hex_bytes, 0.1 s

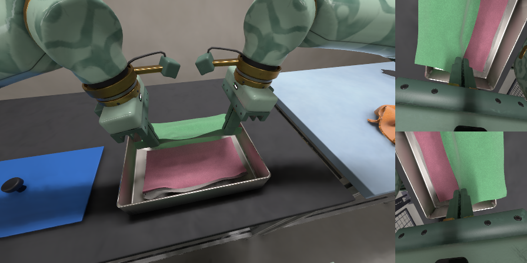R 71 241 231, -17 98 -3, -19 -1 98, 2. L -97 241 196, 16 99 5, 20 2 -98, 2. Base. Camera 344, 0 74 68, 100 0 0

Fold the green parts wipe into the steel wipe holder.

7E778187F800800800FFF7E8885873800800800FFF800800800
